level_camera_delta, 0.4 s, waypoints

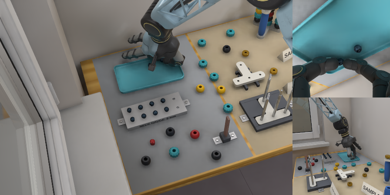R -17 921 890, -2 94 34, -92 -14 35, 8, tips 0 -17 158, 30 122 159, 0 13 161, -30 124 158. Base. Camera 1715, -6 78 62, 100 8 0

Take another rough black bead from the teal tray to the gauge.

R501493501500500500492t500502498i500494504m500497498r500490509 B500500500
